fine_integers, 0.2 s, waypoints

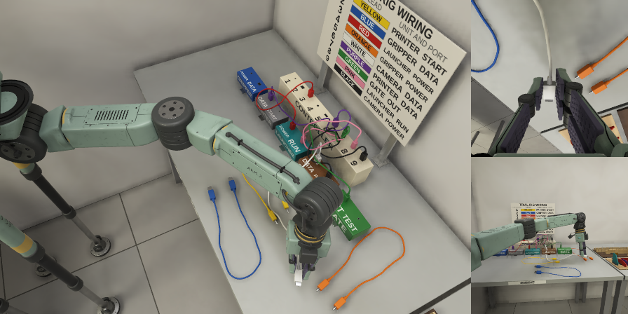R 748 -457 78, -7 -16 -98, 91 -42 0, 17. Base. Camera 523 -655 896, 19 54 -82, 94 -33 0
74799,-45669,7800,25544,16355,-2282,1673,0,0,0

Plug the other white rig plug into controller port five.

75569,-46286,11308,27717,14246,-472,0,-3,-5,-2
